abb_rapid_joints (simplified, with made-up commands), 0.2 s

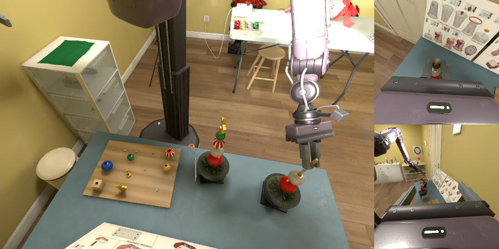R joints 68 49 -62 86 -45 58 -133, 529 -53 552, -17 98 -7, 98 17 10, 110. L joints 16 116 -108 91 31 -10 -40, 139 785 286, 42 57 -71, 80 -60 0, 20. Torso joints 901. Base. Camera 560 669 765, -48 -40 -78, -65 76 1
T_ROB_R: MoveAbsJ [67.8,49.0,-62.5,86.3,-44.6,58.4,-133.3], v10, fine, tool0;
T_ROB_R: g_MoveTo 110.0;
T_ROB_L: MoveAbsJ [16.1,115.5,-108.0,90.9,30.5,-10.5,-40.5], v10, fine, tool0;
T_ROB_L: g_MoveTo 20.3;
Set_torso [900.7];
Set_base [0.0,0.0,0.0];

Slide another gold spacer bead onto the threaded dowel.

T_ROB_R: MoveAbsJ [67.8,49.0,-62.5,86.3,-44.6,58.5,-133.4], v10, fine, tool0;
T_ROB_L: MoveAbsJ [16.7,109.5,-110.2,86.9,31.9,-13.0,-39.9], v200, fine, tool0;
T_ROB_L: g_MoveTo 18.2;
Set_base [-0.1,-0.1,0.0];
